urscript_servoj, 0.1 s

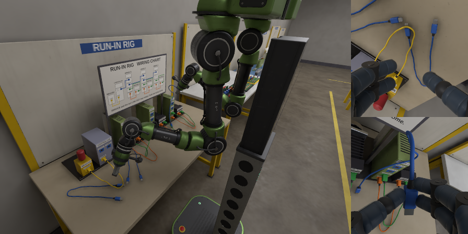R joints -12 -6 135 -1 -101 75, 504 -221 392, 63 -51 -59, 2 -74 67, 8, tips 0 -13 145, 12 13 146, -12 13 147. L joints 43 -15 125 -19 -86 -101, 345 450 243, 41 -8 -91, -41 87 -27, 30, tips 0 24 145, 12 -23 146, -12 -23 147. Torso joints 817. Base. Camera -174 769 843, 50 -71 -50, -80 -59 5
servoj([-0.2116, -0.0965, 2.3555, -0.0145, -1.7642, 1.3017]) # right
rq_move(238) # right
set_thumb([0.000, -0.013, 0.145]) # right
set_index([0.012, 0.013, 0.146]) # right
set_middle([-0.012, 0.013, 0.147]) # right
servoj([0.7471, -0.2664, 2.1730, -0.3355, -1.5023, -1.7579]) # left
rq_move(195) # left
set_thumb([0.000, 0.024, 0.145]) # left
set_index([0.012, -0.023, 0.146]) # left
set_middle([-0.012, -0.023, 0.147]) # left
set_torso([0.817])
set_base([0.000, 0.000, 0.0000])

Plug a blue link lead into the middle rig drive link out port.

servoj([-0.3121, -0.1823, 2.3267, -0.3197, -1.7068, 0.9552]) # right
rq_move(255) # right
set_thumb([0.000, -0.002, 0.140]) # right
set_index([0.012, 0.005, 0.142]) # right
set_middle([-0.012, 0.001, 0.142]) # right
rq_move(196) # left
set_thumb([0.000, 0.023, 0.145]) # left
set_base([0.000, 0.000, 0.0001])
